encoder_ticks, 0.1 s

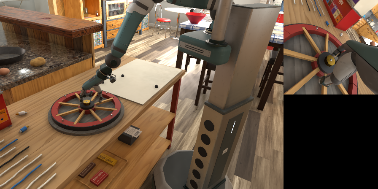R joints -67 71 83 -12 0, 298 590 65, 0 1 -100, 40 92 1, 48, tips 15 5 124, 14 93 125, 6 44 74. Torso joints 839. Base. Camera -560 927 617, 69 -53 -49, -58 -81 5
1290,2860,2991,1917,2049,48,15,5,124,14,93,125,6,44,74,839,0,0,2048

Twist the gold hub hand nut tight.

1291,2866,2976,1927,2048,45,16,6,124,15,87,125,6,44,74,839,0,0,2048
